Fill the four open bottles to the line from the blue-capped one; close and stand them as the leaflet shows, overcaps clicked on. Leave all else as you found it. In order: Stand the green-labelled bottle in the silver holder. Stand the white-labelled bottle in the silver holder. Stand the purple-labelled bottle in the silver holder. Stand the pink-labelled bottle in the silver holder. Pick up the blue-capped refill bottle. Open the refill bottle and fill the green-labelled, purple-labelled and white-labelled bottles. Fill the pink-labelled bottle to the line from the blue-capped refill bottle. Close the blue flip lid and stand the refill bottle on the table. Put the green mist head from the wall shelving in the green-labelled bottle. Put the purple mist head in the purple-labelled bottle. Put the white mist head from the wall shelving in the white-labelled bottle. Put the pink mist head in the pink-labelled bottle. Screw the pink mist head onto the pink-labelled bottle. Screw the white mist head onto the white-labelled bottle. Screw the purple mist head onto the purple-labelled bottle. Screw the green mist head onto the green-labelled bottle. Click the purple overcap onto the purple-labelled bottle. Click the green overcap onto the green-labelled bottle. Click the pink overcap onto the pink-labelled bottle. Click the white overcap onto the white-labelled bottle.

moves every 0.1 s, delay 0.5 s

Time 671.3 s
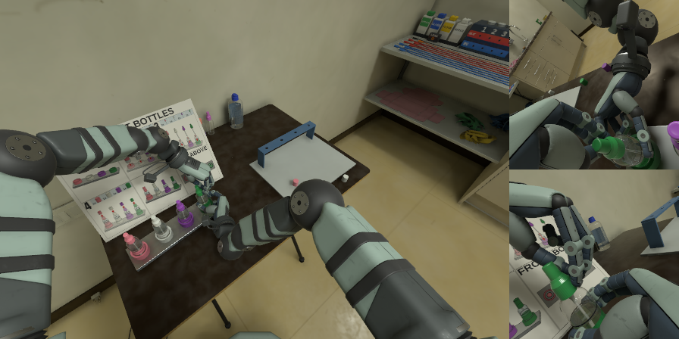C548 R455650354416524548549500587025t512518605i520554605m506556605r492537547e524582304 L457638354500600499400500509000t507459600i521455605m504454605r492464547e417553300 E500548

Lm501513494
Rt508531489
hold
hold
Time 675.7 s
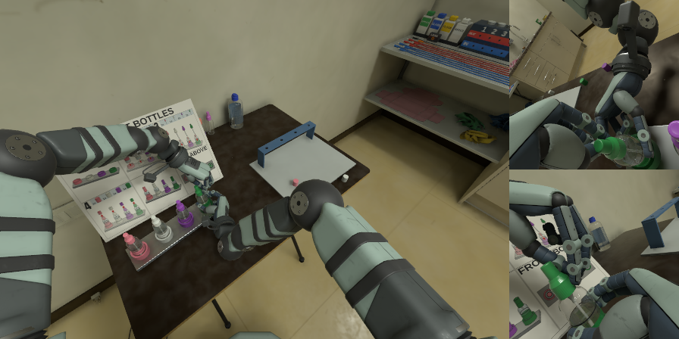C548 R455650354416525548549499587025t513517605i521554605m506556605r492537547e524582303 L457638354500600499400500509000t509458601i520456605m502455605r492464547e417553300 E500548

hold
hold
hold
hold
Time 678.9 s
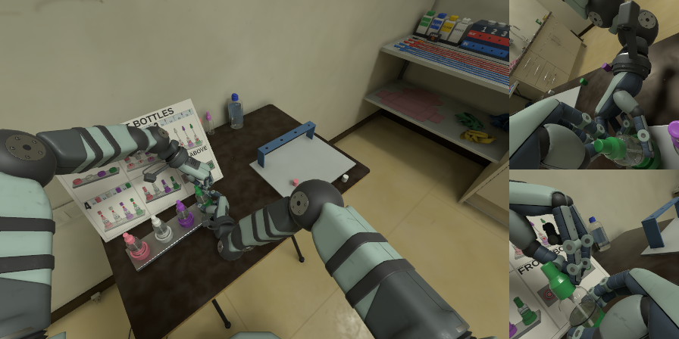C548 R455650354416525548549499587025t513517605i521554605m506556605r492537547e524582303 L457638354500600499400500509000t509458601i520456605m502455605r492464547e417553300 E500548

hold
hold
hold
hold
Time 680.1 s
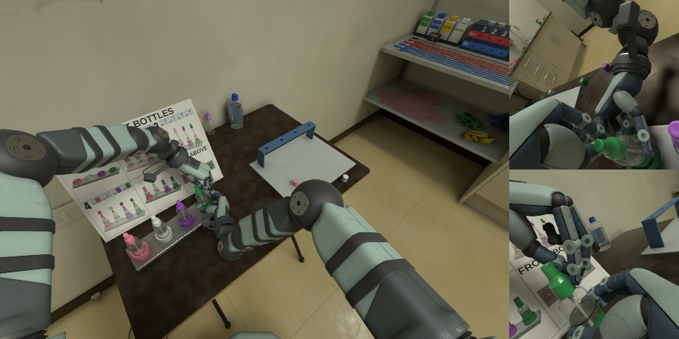C548 R455650354416525548549499587025t513517605i521554605m506556605r492537547e524582303 L457638354500600499400500509000t509458601i520456605m502455605r492464547e417553300 E500548

hold
hold
hold
hold
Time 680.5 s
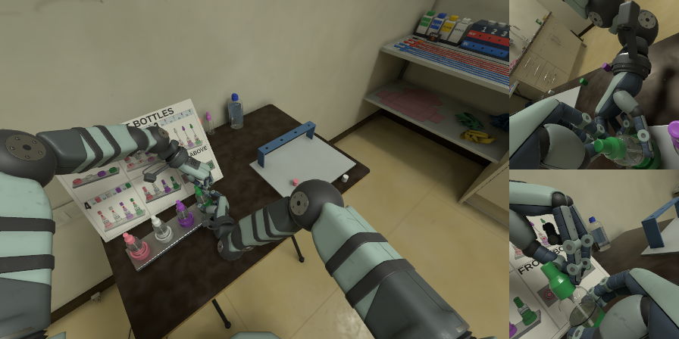C548 R455650354416525548549499587025t513517605i521554605m506556605r492537547e524582303 L457638354500600499400500509000t509458601i520456605m502455605r492464547e417553300 E500548

hold
hold
hold
hold
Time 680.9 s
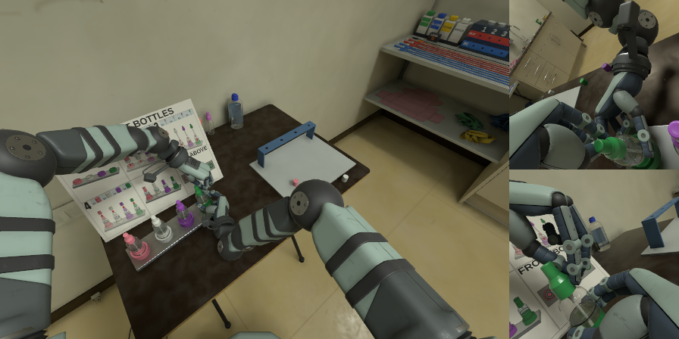C548 R455650354416525548549499587025t513517605i521554605m506556605r492537547e524582303 L457638354500600499400500509000t509458601i520456605m502455605r492464547e417553300 E500548

hold
hold
hold
hold
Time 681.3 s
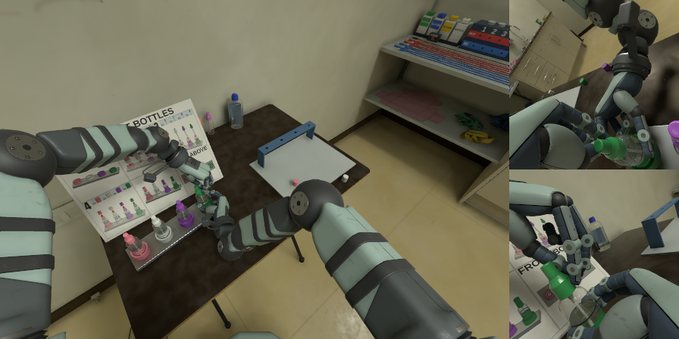C548 R455650354416525548549499587025t513517605i521554605m506556605r492537547e524582303 L457638354500600499400500509000t509458601i520456605m502455605r492464547e417553300 E500548

hold
hold
hold
hold
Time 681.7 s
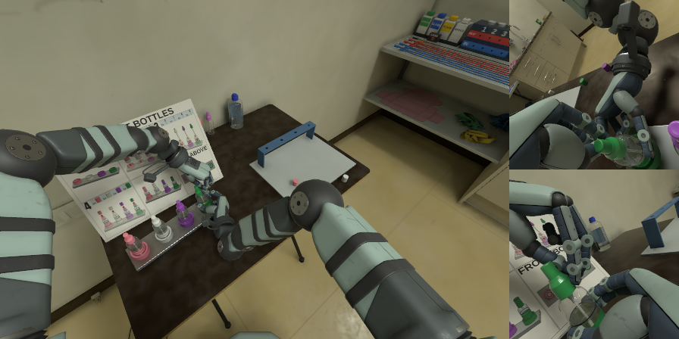C548 R455650354416525548549499587025t513517605i521554605m506556605r492537547e524582303 L457638354500600499400500509000t509458601i520456605m502455605r492464547e417553300 E500548

hold
hold
hold
hold
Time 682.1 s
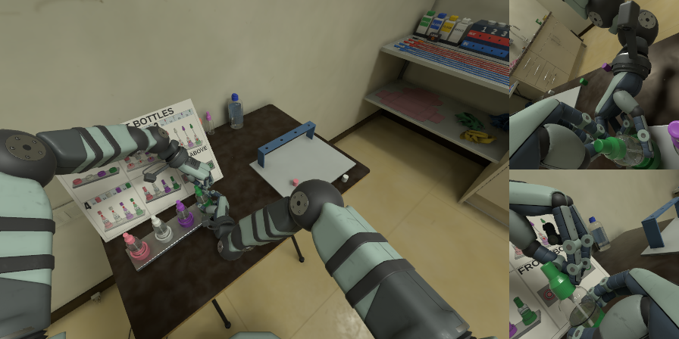C548 R455650354416525548549499587025t513517605i521554605m506556605r492537547e524582303 L457638354500600499400500509000t509458601i520456605m502455605r492464547e417553300 E500548

hold
hold
hold
hold
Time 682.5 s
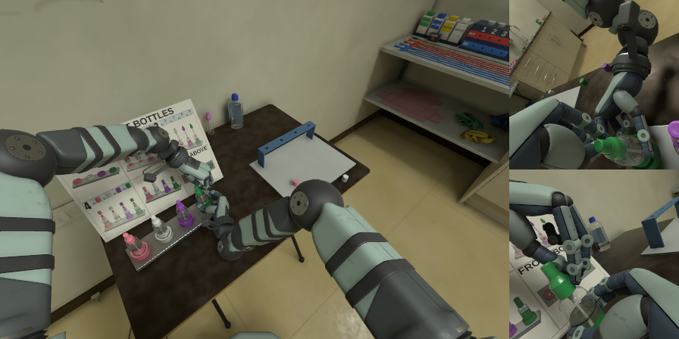C548 R455650354416525548549499587025t513517605i521554605m506556605r492537547e524582303 L457638354500600499400500509000t509458601i520456605m502455605r492464547e417553300 E500548

hold
hold
hold
hold
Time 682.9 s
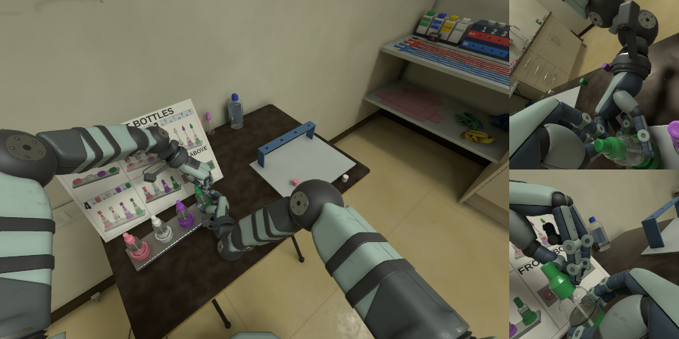C548 R455650354416525548549499587025t513517605i521554605m506556605r492537547e524582303 L457638354500600499400500509000t509458601i520456605m502455605r492464547e417553300 E500548

hold
hold
hold
hold
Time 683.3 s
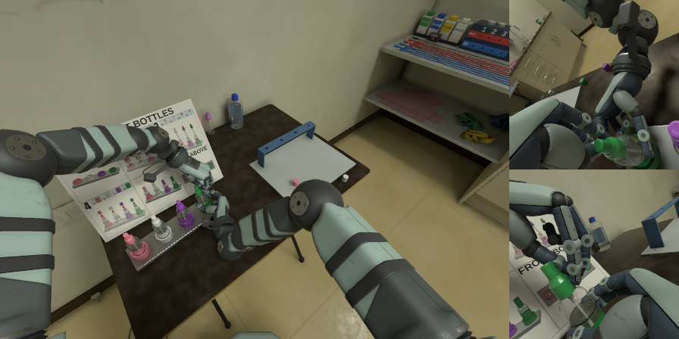C548 R455650354416525548549499587025t513517605i521554605m506556605r492537547e524582303 L457638354500600499400500509000t509458601i520456605m502455605r492464547e417553300 E500548

hold
hold
hold
hold
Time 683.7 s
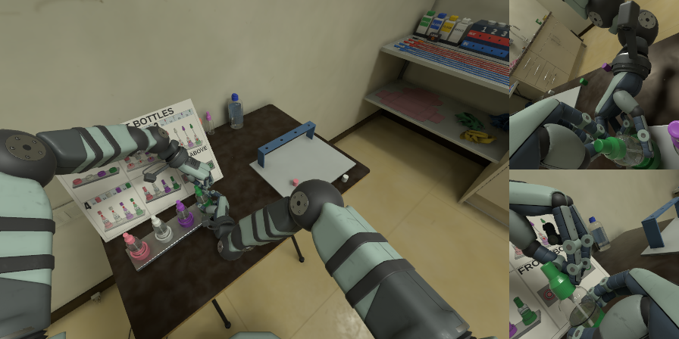C548 R455650354416525548549499587025t513517605i521554605m506556605r492537547e524582303 L457638354500600499400500509000t509458601i520456605m502455605r492464547e417553300 E500548

hold
hold
hold
hold
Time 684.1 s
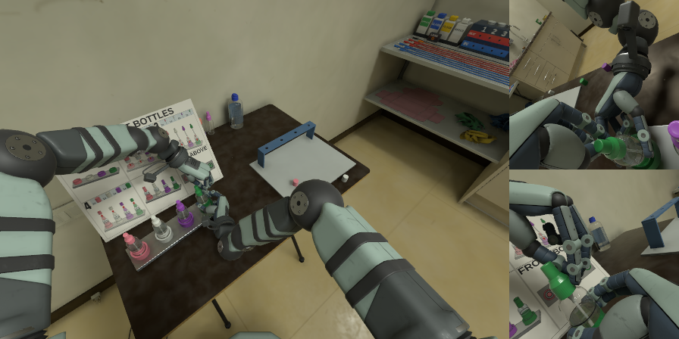C548 R455650354416525548549499587025t513517605i521554605m506556605r492537547e524582303 L457638354500600499400500509000t509458601i520456605m502455605r492464547e417553300 E500548

hold
hold
hold
hold
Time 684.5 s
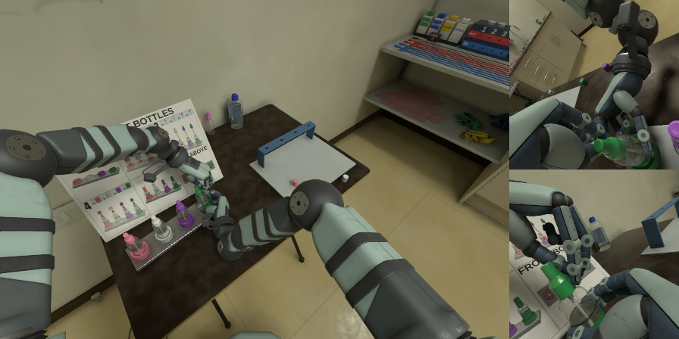C548 R455650354416525548549499587025t513517605i521554605m506556605r492537547e524582303 L457638354500600499400500509000t509458601i520456605m502455605r492464547e417553300 E500548

hold
hold
hold
hold
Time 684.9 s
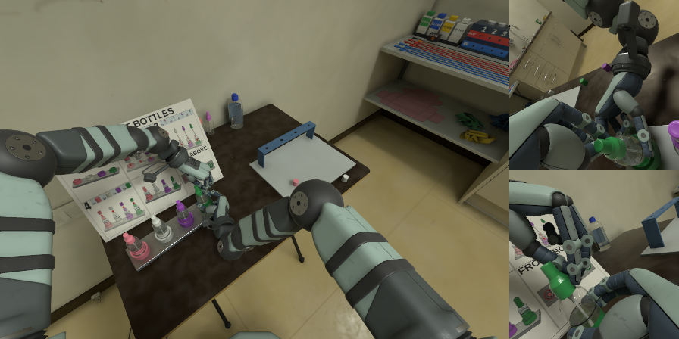C548 R455650354416525548549499587025t513517605i521554605m506556605r492537547e524582303 L457638354500600499400500509000t509458601i520456605m502455605r492464547e417553300 E500548

hold
hold
hold
hold
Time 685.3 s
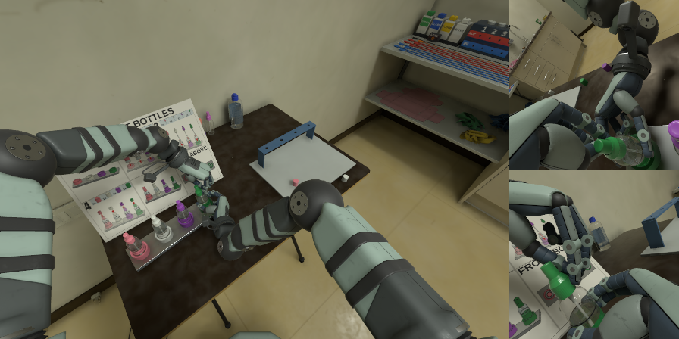C548 R455650354416525548549499587025t513517605i521554605m506556605r492537547e524582303 L457638354500600499400500509000t509458601i520456605m502455605r492464547e417553300 E500548

hold
hold
hold
hold
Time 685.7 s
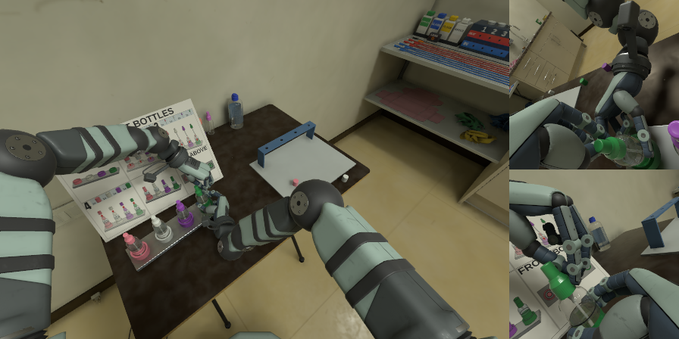C548 R455650354416525548549499587025t513517605i521554605m506556605r492537547e524582303 L457638354500600499400500509000t509458601i520456605m502455605r492464547e417553300 E500548

hold
hold
hold
hold
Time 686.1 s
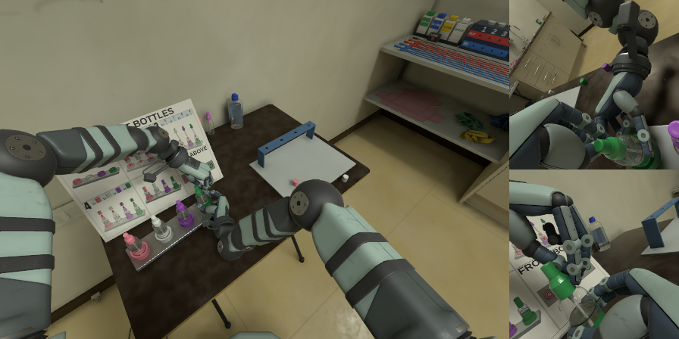C548 R455650354416525548549499587025t513517605i521554605m506556605r492537547e524582303 L457638354500600499400500509000t509458601i520456605m502455605r492464547e417553300 E500548

hold
hold
hold
hold
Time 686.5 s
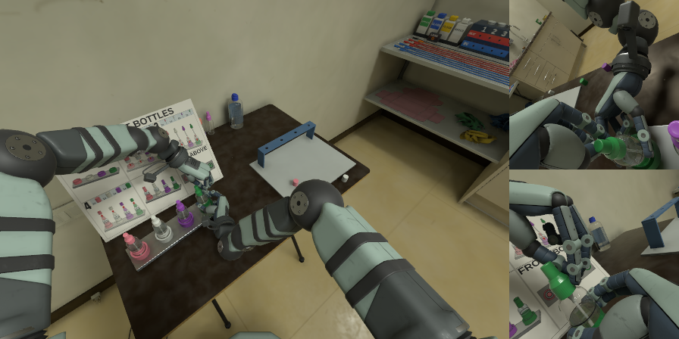C548 R455650354416525548549499587025t513517605i521554605m506556605r492537547e524582303 L457638354500600499400500509000t509458601i520456605m502455605r492464547e417553300 E500548

hold
hold
hold
hold
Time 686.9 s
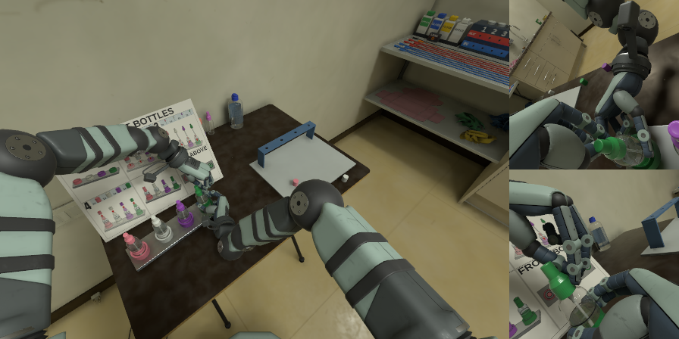C548 R455650354416525548549499587025t513517605i521554605m506556605r492537547e524582303 L457638354500600499400500509000t509458601i520456605m502455605r492464547e417553300 E500548

hold
hold
hold
hold
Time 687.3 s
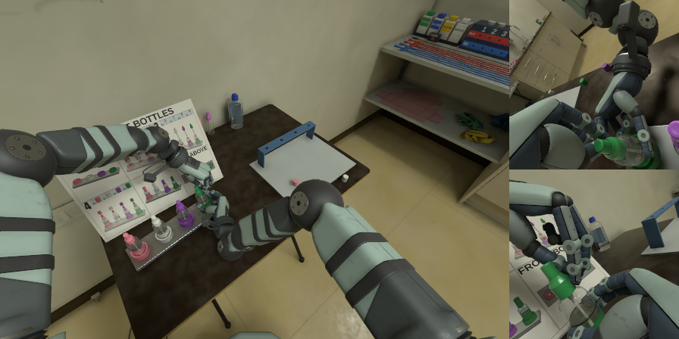C548 R455650354416525548549499587025t513517605i521554605m506556605r492537547e524582303 L457638354500600499400500509000t509458601i520456605m502455605r492464547e417553300 E500548

hold
hold
hold
hold
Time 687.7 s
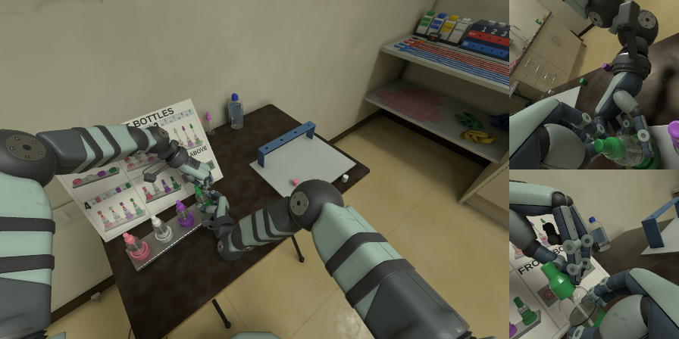C548 R455650354416525548549499587025t513517605i521554605m506556605r492537547e524582303 L457638354500600499400500509000t509458601i520456605m502455605r492464547e417553300 E500548

hold
hold
hold
hold
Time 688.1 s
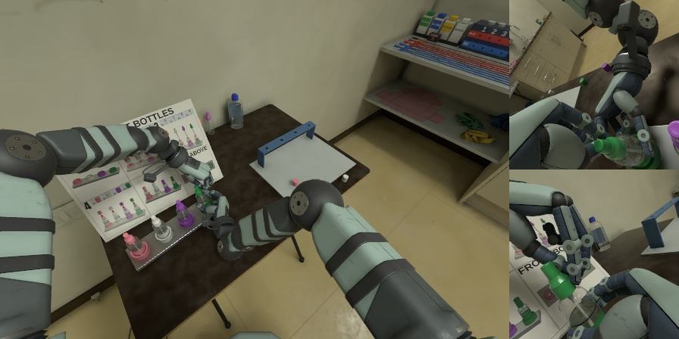C548 R455650354416525548549499587025t513517605i521554605m506556605r492537547e524582303 L457638354500600499400500509000t509458601i520456605m502455605r492464547e417553300 E500548

hold
hold
hold
hold
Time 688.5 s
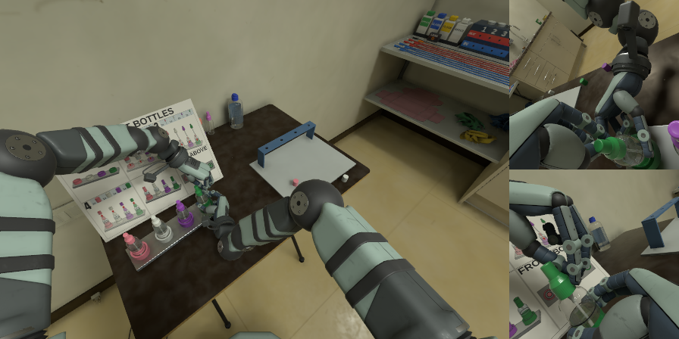C548 R455650354416525548549499587025t513517605i521554605m506556605r492537547e524582303 L457638354500600499400500509000t509458601i520456605m502455605r492464547e417553300 E500548

hold
hold
hold
hold
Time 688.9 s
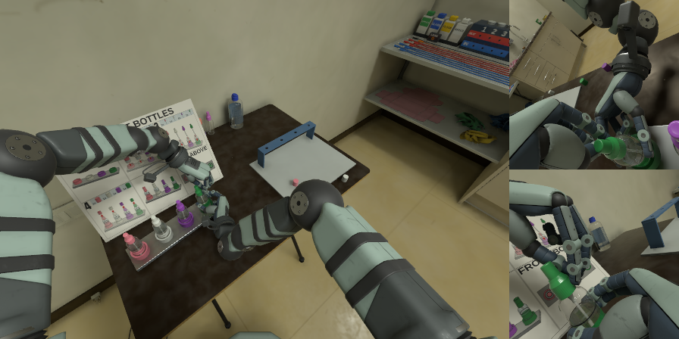C548 R455650354416525548549499587025t513517605i521554605m506556605r492537547e524582303 L457638354500600499400500509000t509458601i520456605m502455605r492464547e417553300 E500548

hold
hold
hold
hold
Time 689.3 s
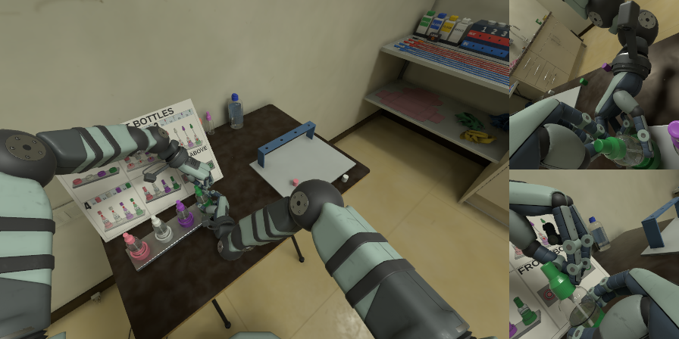C548 R455650354416525548549499587025t513517605i521554605m506556605r492537547e524582303 L457638354500600499400500509000t509458601i520456605m502455605r492464547e417553300 E500548

hold
hold
hold
hold
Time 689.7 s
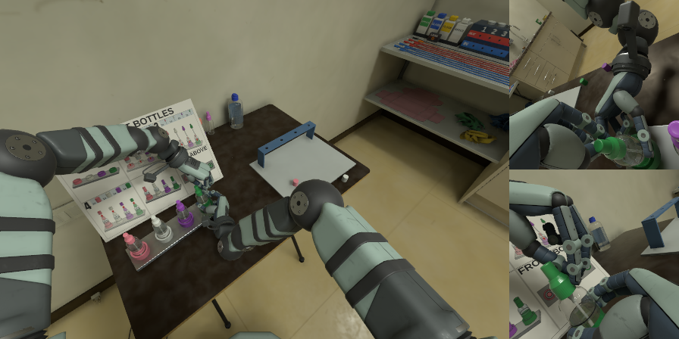C548 R455650354416525548549499587025t513517605i521554605m506556605r492537547e524582303 L457638354500600499400500509000t509458601i520456605m502455605r492464547e417553300 E500548

hold
hold
hold
hold
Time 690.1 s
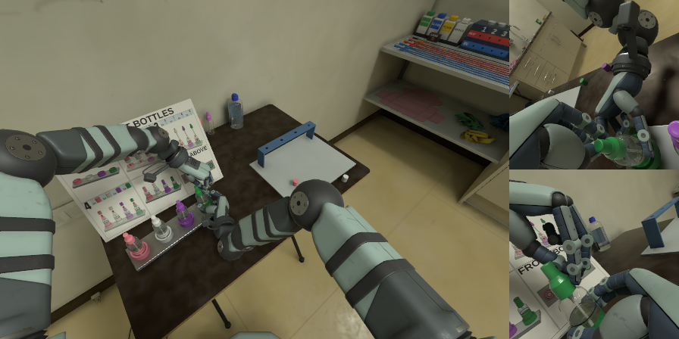C548 R455650354416525548549499587025t513517605i521554605m506556605r492537547e524582303 L457638354500600499400500509000t509458601i520456605m502455605r492464547e417553300 E500548

hold
hold
hold
Rt511532488i497490497
